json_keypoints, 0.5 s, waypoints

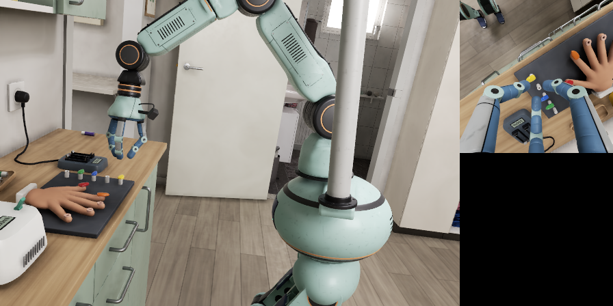R 466 246 100, -5 17 -98, 69 71 9, 25, tips 0 -21 147, 18 10 147, -18 10 147. Camera -67 1116 431, 26 -92 -28, -94 -30 14
{"arm": {"points": [472.4, 224.7, 218.4, 450.7, 229.5, 98.3, 482.0, 261.6, 102.4], "thumb": [0.0, -20.6, 146.5], "index": [17.9, 10.2, 146.6], "middle": [-17.6, 10.1, 146.6]}}

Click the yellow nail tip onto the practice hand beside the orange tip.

{"arm": {"points": [472.9, 224.1, 155.8, 451.2, 228.7, 35.7, 482.6, 261.0, 39.8], "thumb": [0.0, -19.8, 146.6], "index": [17.4, 9.8, 147.1], "middle": [-17.1, 10.2, 146.9]}}
